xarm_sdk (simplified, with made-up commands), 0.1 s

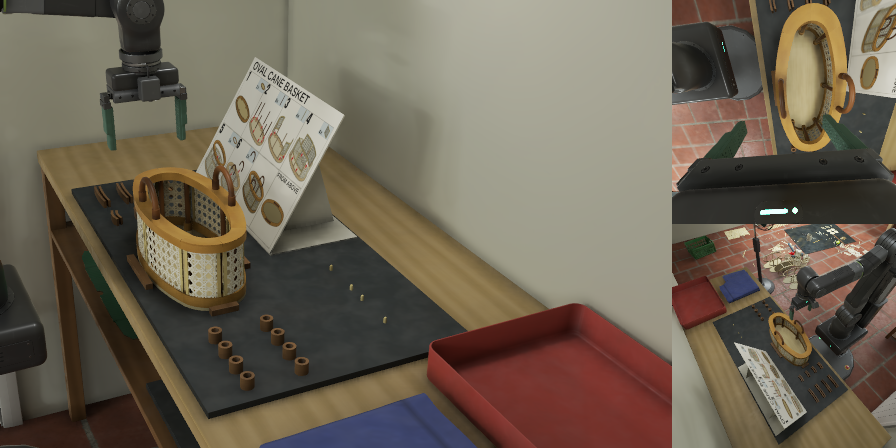R 376 -107 277, 1 -1 -100, 100 -3 1, 110. Base. Camera -58 -1510 824, 45 78 -44, 87 -49 4
arm.set_servo_cartesian([376.0, -107.4, 276.6, 179.3, 0.4, 88.5])
arm.set_gripper_position(848)
base.move(0.0, 0.0, 0.0)

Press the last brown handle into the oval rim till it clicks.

arm.set_servo_cartesian([384.6, -135.8, 316.6, 179.5, 0.4, 88.5])
base.move(-0.1, 0.2, 0.0)
